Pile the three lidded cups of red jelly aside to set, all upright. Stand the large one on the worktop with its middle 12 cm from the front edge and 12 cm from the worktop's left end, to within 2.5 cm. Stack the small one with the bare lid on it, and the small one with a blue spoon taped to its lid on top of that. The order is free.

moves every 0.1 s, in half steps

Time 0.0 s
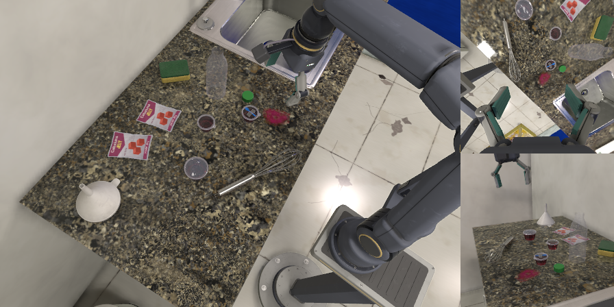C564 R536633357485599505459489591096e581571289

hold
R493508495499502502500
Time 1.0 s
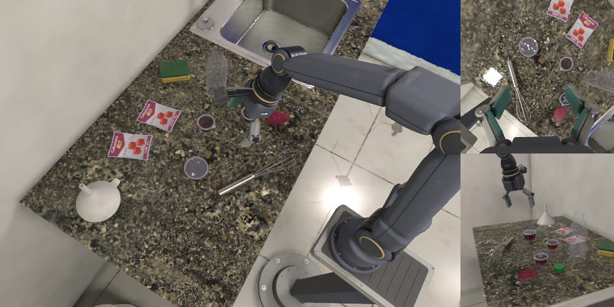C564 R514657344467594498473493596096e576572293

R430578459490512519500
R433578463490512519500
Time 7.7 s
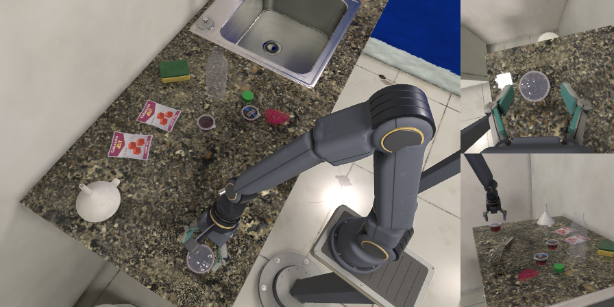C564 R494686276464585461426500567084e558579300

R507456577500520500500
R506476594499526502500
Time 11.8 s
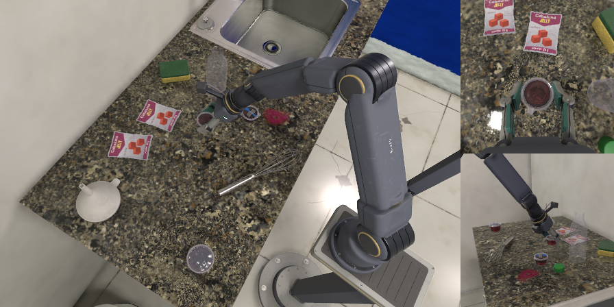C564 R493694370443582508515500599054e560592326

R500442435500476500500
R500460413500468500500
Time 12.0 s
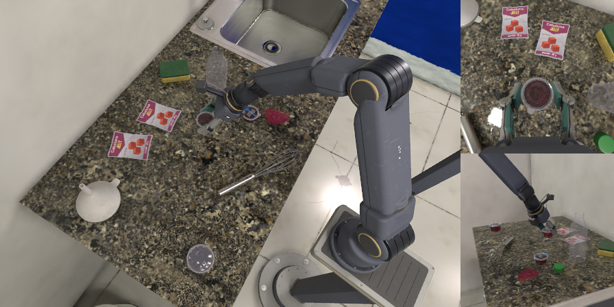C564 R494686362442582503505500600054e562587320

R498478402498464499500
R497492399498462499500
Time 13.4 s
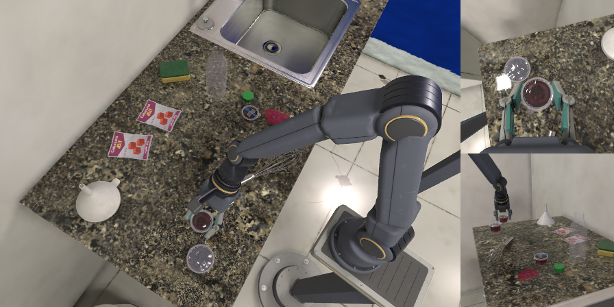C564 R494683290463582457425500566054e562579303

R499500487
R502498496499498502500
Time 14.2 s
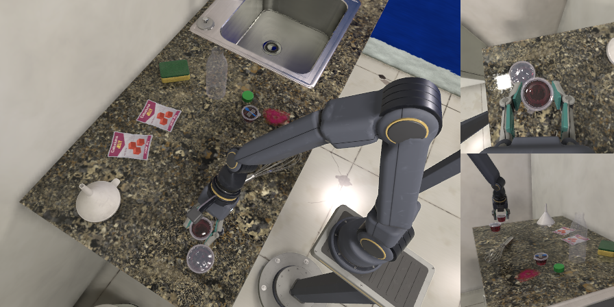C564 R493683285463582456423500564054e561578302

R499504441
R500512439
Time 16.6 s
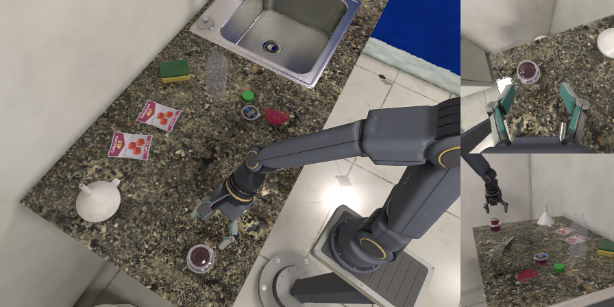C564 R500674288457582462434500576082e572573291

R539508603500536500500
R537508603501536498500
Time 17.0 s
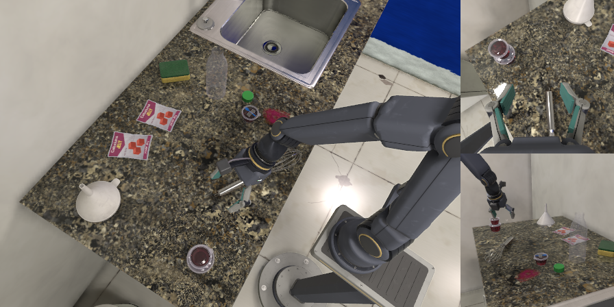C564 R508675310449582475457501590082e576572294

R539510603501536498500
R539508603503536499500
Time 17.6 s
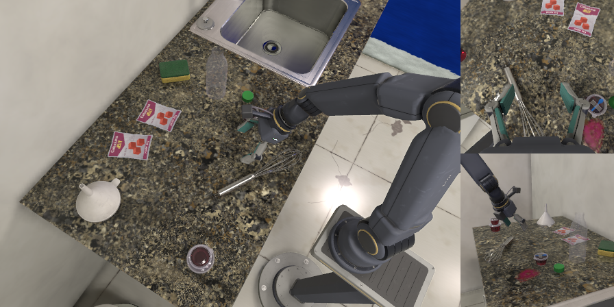C564 R521678344444583497496501600082e577575303

R539508602500536500500e508512538
R539508602500536500500e509514541
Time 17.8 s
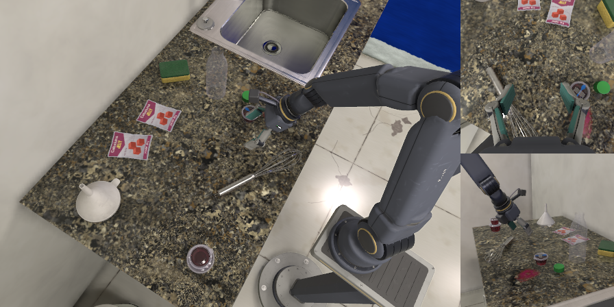C564 R526679356444583505510501599082e578576307

R536510600503534499500
R532516594503534499500
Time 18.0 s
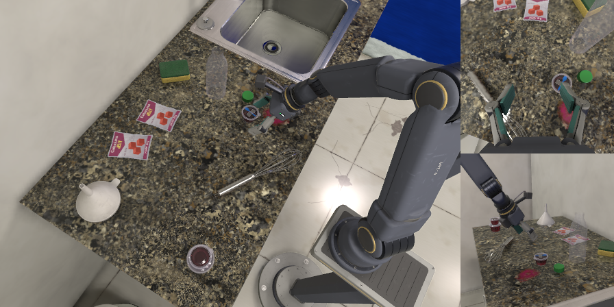C564 R529680364445583511520501598082e578578312

R521526574501528498500
R509532551501522498500
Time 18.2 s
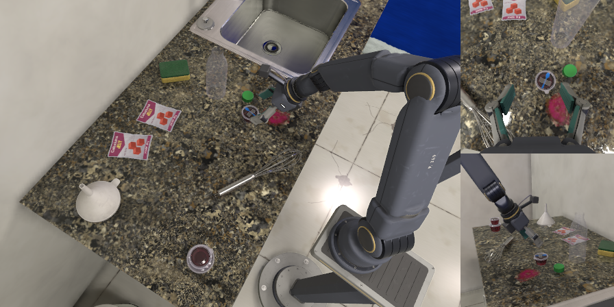C564 R533683375447583518534501594082e578581317

R498526525500514500500
R494516508502508501500
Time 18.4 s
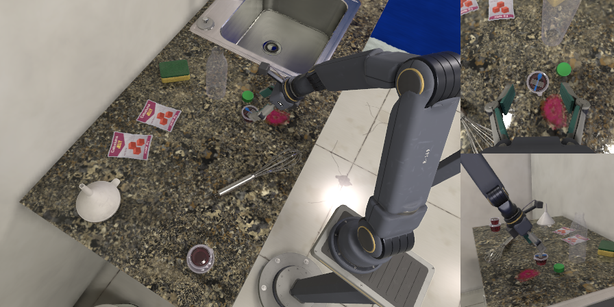C564 R533686379449583521539500592082e577582320

R496508500
hold
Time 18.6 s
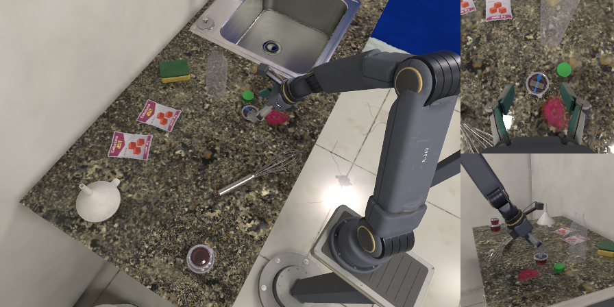C564 R532687379449583523541500591082e577583320

hold
hold
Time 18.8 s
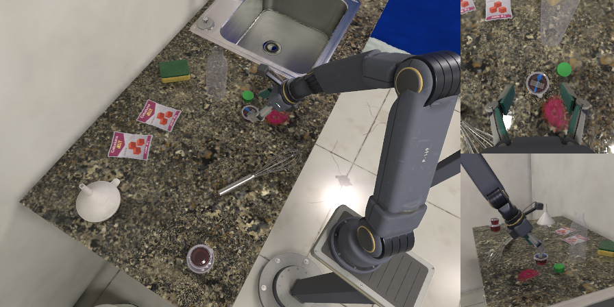C564 R532687379449583523541500591082e577583320

R497510503
R492522503
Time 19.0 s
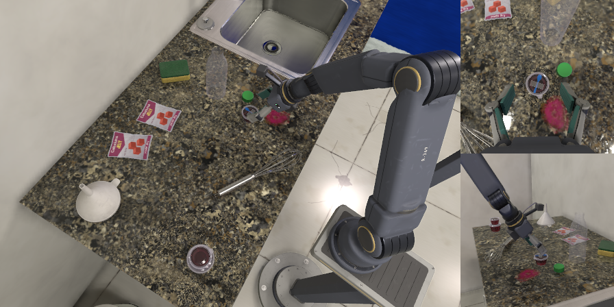C564 R532688379449583523540500591082e577583321

R487536505
R484542506
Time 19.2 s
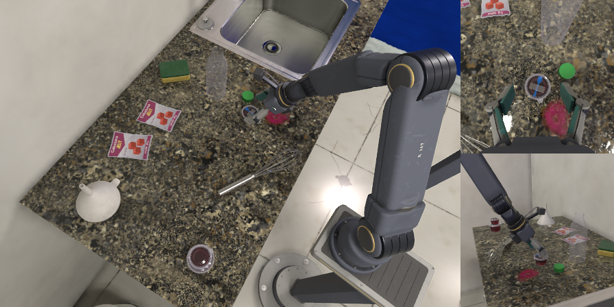C564 R530693380449583523541500591082e576585324

R489540506
R490530504500500500471
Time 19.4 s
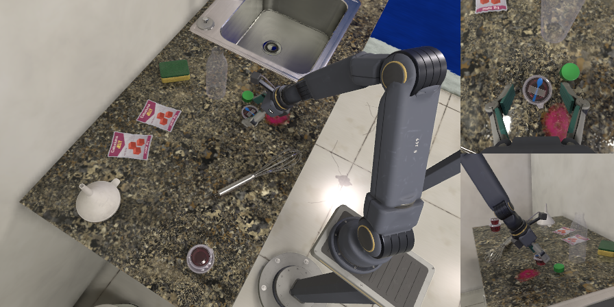C564 R529697380449583523541500591082e576588328

R492522503
R495516502
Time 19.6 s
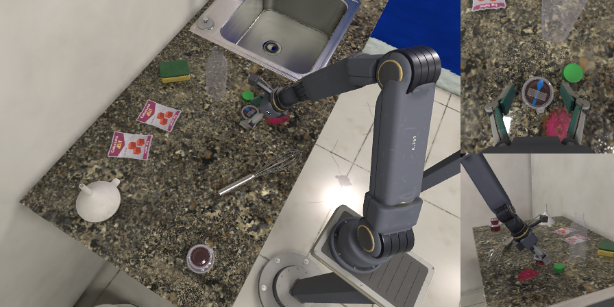C564 R528699381449583523541500591082e576590330

hold
R500502500
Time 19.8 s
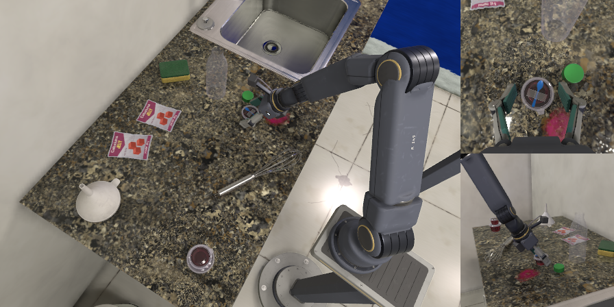C564 R528700381449583523540500591072e576591331

hold
hold
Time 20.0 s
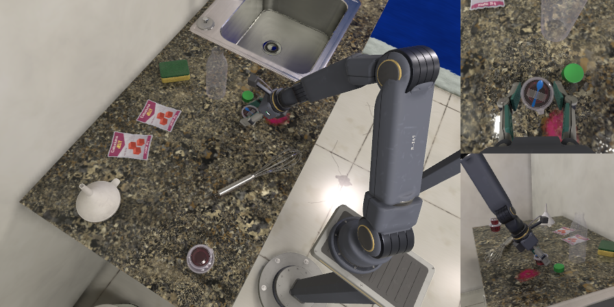C564 R528700381449583523541500591055e576591331

hold
hold
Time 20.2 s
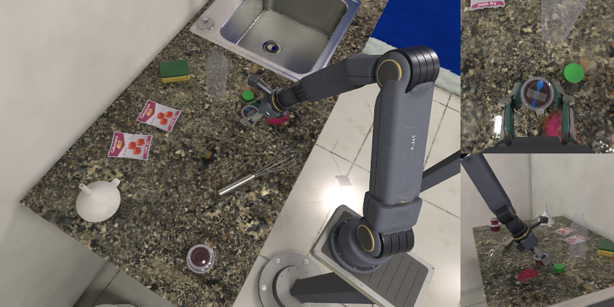C564 R528700381449583523541500591054e576591331

R498484499
R497464497
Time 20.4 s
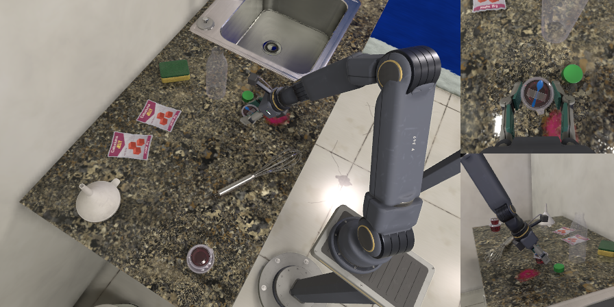C564 R528697381449583523540500591054e576590330

R496440490500494500500
R494422478500486500500
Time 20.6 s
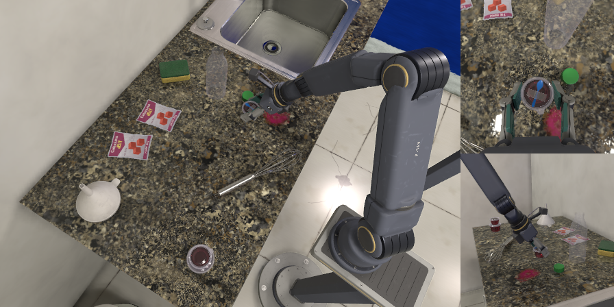C564 R527690379448583521537500593054e575586325

R488422458500478500500
R479432437500470500500
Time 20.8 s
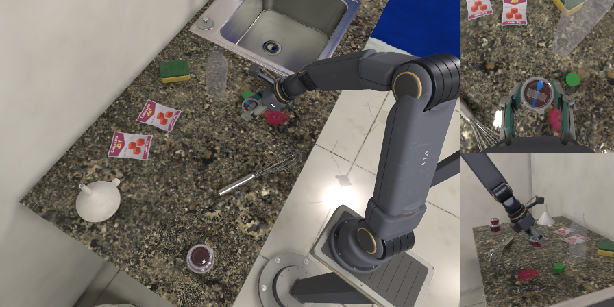C564 R526683375447583518531500595054e575582318

R473454421500464500500
R470476411500462500500
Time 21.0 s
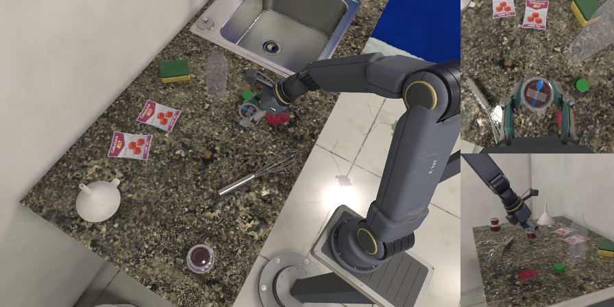C564 R523678367445583511519500598054e575578312

R468490406500462500500
R469496404498464499500
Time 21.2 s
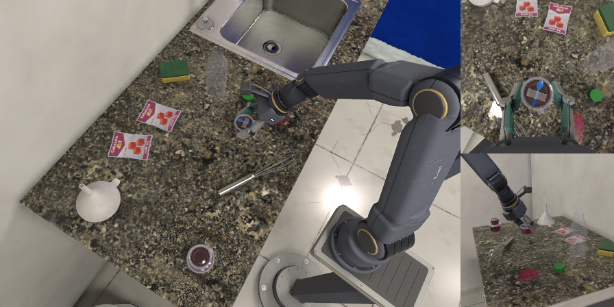C564 R519677354444583501501500600054e576577308

R469498404498464499500
R471496405500462500500
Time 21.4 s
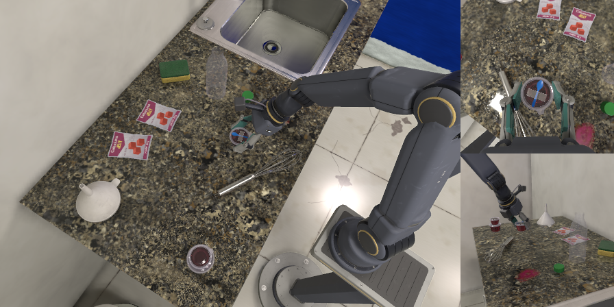C564 R516676343445583493487500599054e575575304

R469496404499462502500
R470498407497464501500
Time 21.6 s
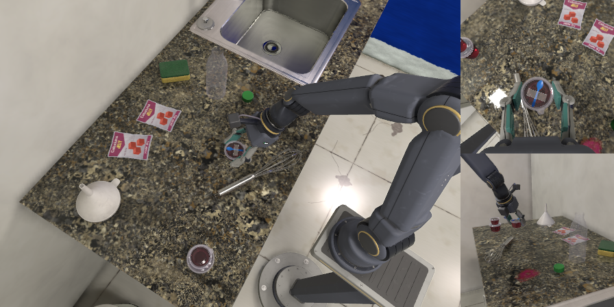C564 R512676333446583485473500596054e575574301

R470496407498464499500
R471496405500464500500
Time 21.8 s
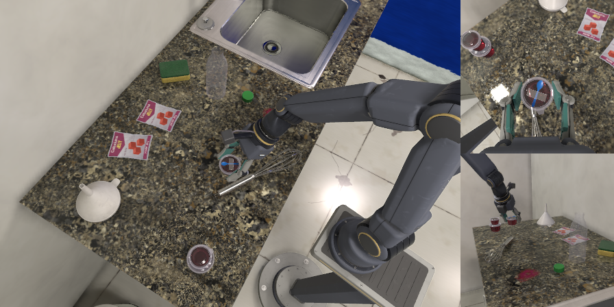C564 R509675322449583478460500592054e574574299

R471496405500464500500
R471498405500464500500
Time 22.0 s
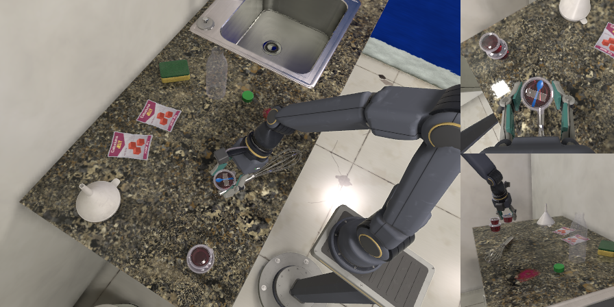C564 R506675312453583471448500585054e574573297

R470498407499464502500
R471496409497464501500
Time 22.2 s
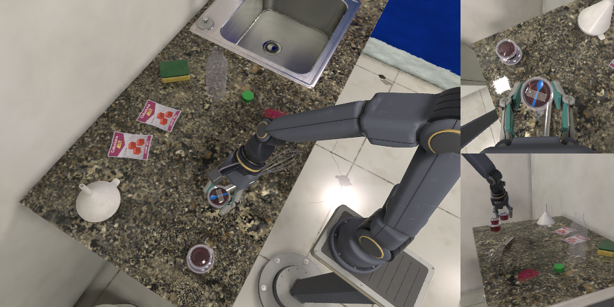C564 R503675301457583465437500577054e572573295

R475496420498468499500
R481496433500474500500
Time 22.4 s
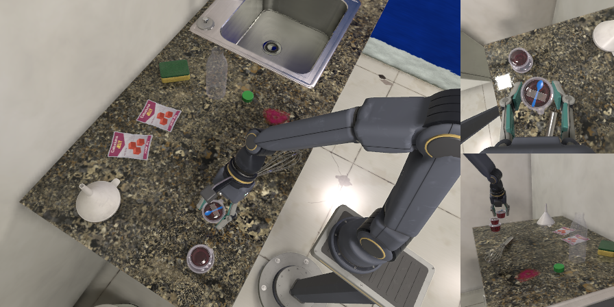C564 R500675293462583460428500569054e570574295

R487498453499482502500
R492498473499490502500
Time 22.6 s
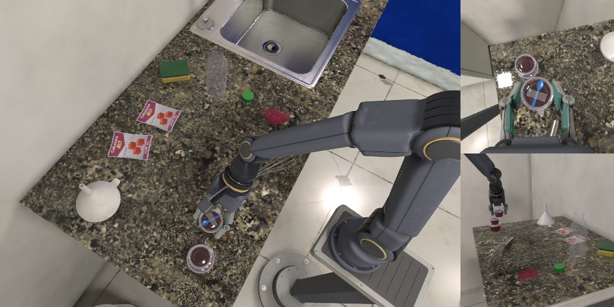C564 R499675288463583458424500565054e569574294

R496498490498496499500
R499500497
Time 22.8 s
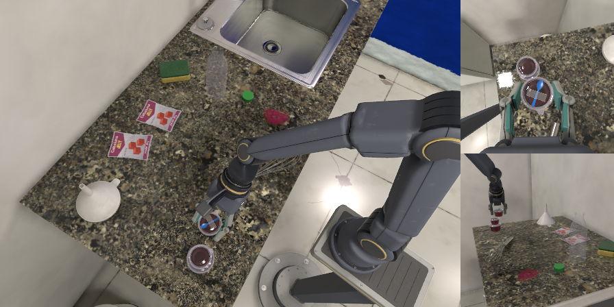C564 R499674288464583457423500564054e569574294

R500500500
hold
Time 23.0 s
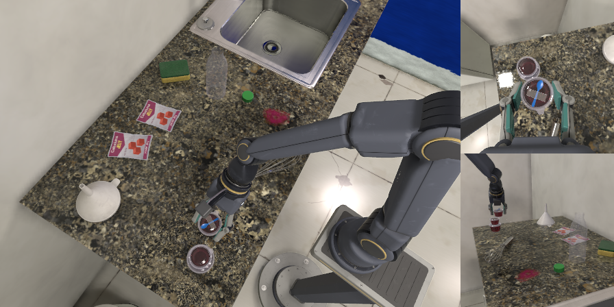C564 R499674287464583457423500564054e568574294

R498500499
R496500490
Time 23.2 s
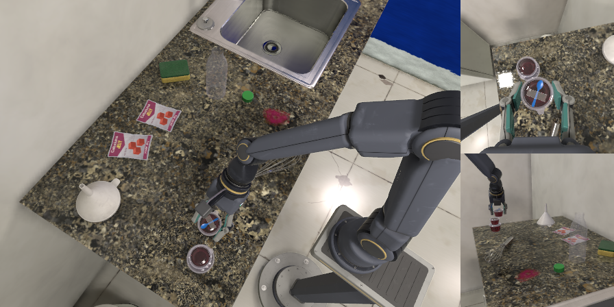C564 R498674287464583457424500564054e568574294

R491500475
R486500455
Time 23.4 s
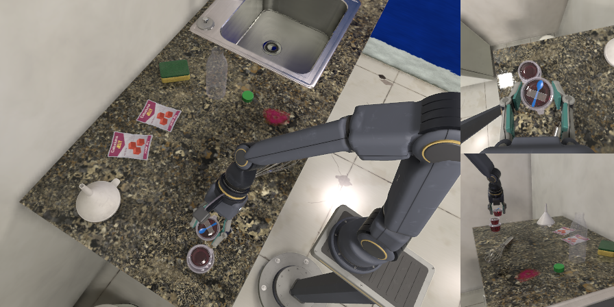C564 R497674283464583457424501564054e568574294

R483504443
R482514445
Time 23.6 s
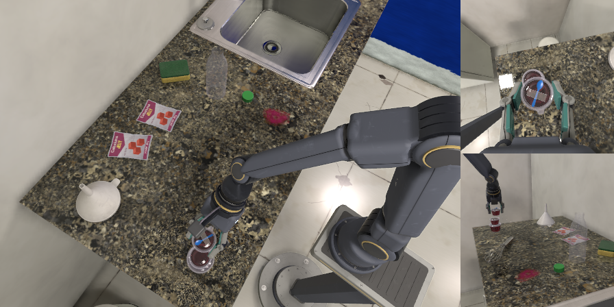C564 R496675278464583457424500564054e567574292

R485522453
R491524470
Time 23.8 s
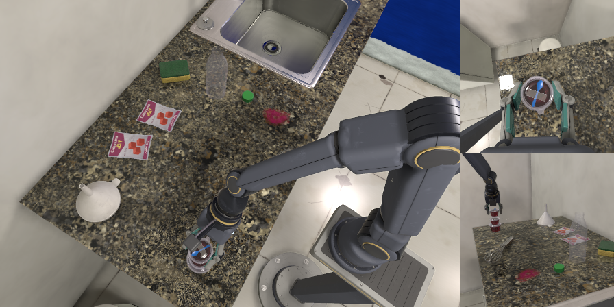C564 R494678272464583457423500564054e564575293

R496522490
R499516497
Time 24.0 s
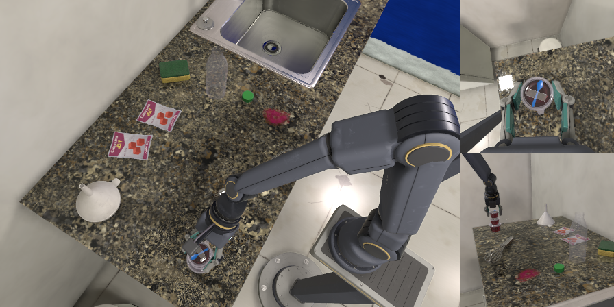C564 R493680272464583457424500564054e562576294

R500512500500500500520
R500508500
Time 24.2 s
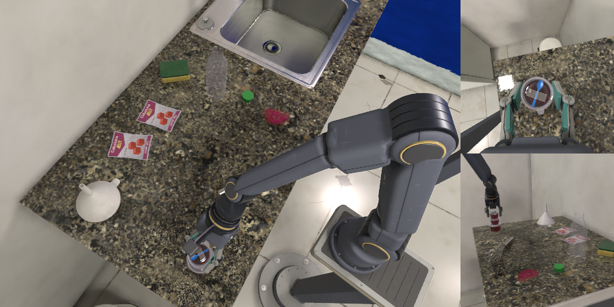C564 R493681271464583457424500565054e561576295

R500502500
hold
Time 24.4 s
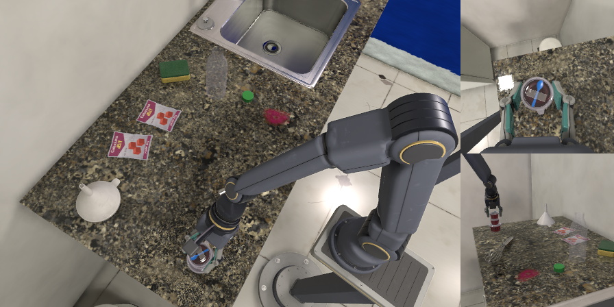C564 R493681271464583457424500565054e561576295

hold
hold
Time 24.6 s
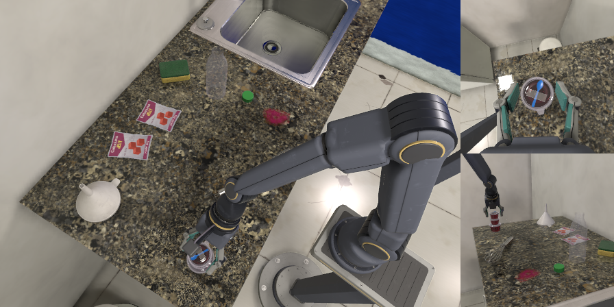C564 R493682271464583457424500564071e561577295

hold
hold
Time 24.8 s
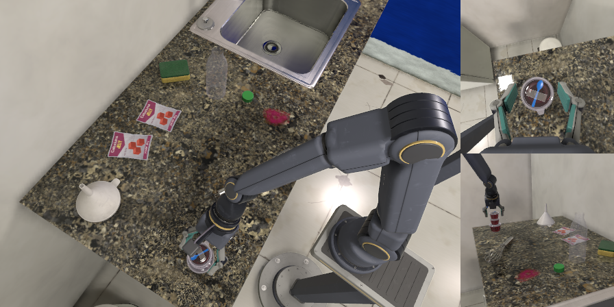C564 R493682271464583457424500564074e561577295

hold
hold
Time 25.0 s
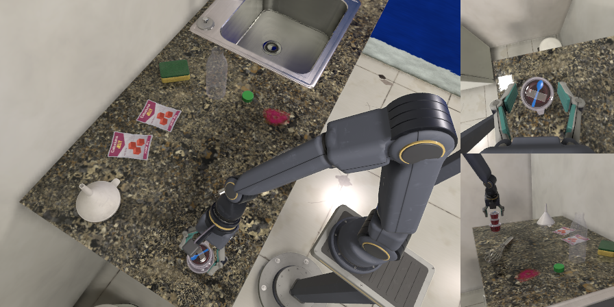C564 R493682271464583457424500564074e561577295

R501482503
R504462506
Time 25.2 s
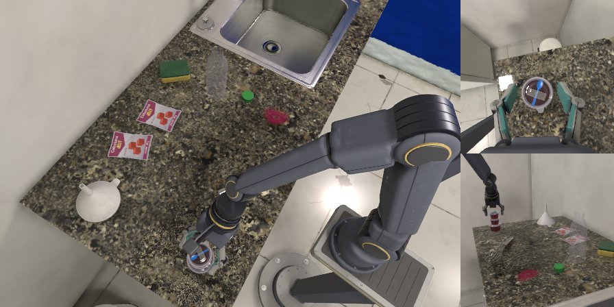C564 R493679272464583457424500564074e562576294

R509438510
R515420515
